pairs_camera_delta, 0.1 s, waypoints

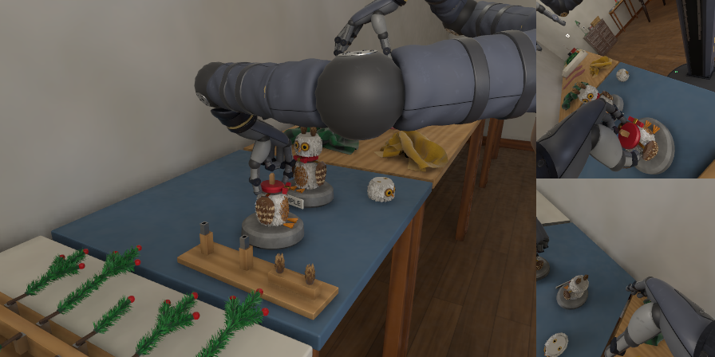R 220 -279 996, 1 94 35, -91 -13 40, 96, tips 15 -12 123, 21 106 124, 4 106 125, -13 107 122, -28 104 102. L 8 9 825, 1 94 35, -76 24 -61, 36, tips 15 -11 124, 15 -82 125, 6 -44 74, -10 -40 64, -21 -39 59. Base. Camera 410, -1 -94 -35

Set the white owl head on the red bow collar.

R: position x=+0 y=+0 z=+0 | L: position x=+1 y=+0 z=+0 grip=+1 thumb thumb_x=+0 thumb_y=+0 thumb_z=+0 index index_x=+0 index_y=+1 index_z=+0 middle middle_x=+0 middle_y=+0 middle_z=+0 ring ring_x=+0 ring_y=+0 ring_z=+1 little little_x=+0 little_y=+0 little_z=+1 | base forward=+0 left=+0 turn_left=+0.0
